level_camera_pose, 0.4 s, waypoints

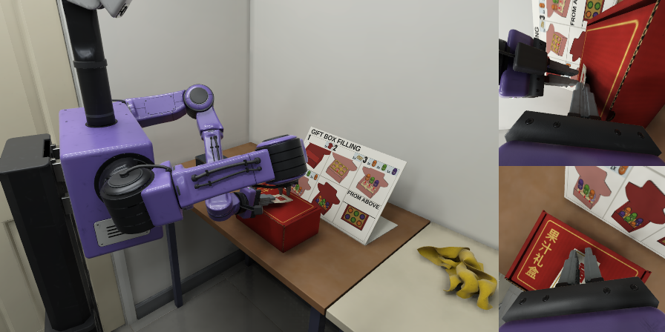R 129 585 1026, 11 90 43, 98 -3 -20, 15. L 74 592 976, 76 26 60, -20 97 -16, 0. Base. Camera 1565, 0 43 90, 100 -1 0
R532646506511590543598497480015 L519648494576526560480597484000 B500500500

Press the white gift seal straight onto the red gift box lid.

R532650506511589543598497480015
